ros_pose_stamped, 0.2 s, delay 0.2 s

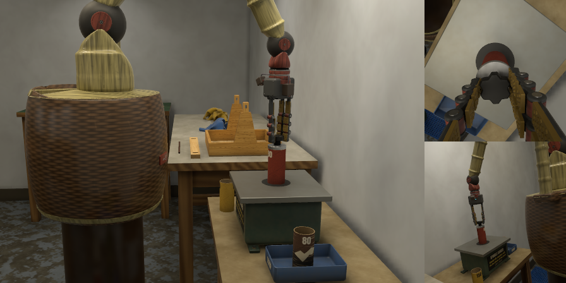R 509 201 323, -1 1 -100, 61 79 0, 37. Base. Camera 596 -1128 574, -21 96 -20, 98 22 0
pose: {position: {x: 0.5095, y: 0.2014, z: 0.3229}, orientation: {x: -0.322, y: -0.947, z: -0.002, w: 0.004}}
gripper: {position: 0.0374}
base: {forward: 0.0000, left: 0.0000, turn_left: 0.000}

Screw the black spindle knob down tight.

pose: {position: {x: 0.5111, y: 0.2008, z: 0.3231}, orientation: {x: -0.712, y: -0.702, z: 0.004, w: 0.003}}
gripper: {position: 0.0315}
base: {forward: 0.0001, left: 0.0000, turn_left: 0.000}
